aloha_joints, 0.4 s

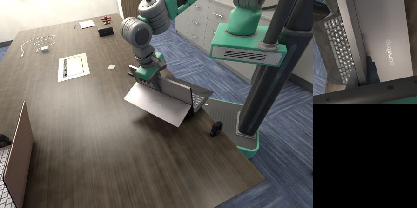R joints -63 55 10 48 5 84 73, 327 496 142, -13 -27 -95, 24 93 -29, 8. Torso joints 535. Camera 108 988 570, 32 -64 -70, -92 -38 -7
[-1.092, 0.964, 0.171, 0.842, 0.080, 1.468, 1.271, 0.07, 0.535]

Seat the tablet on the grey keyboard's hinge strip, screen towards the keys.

[-1.061, 0.999, 0.157, 0.786, -0.020, 1.413, 1.276, 0.00, 0.535]
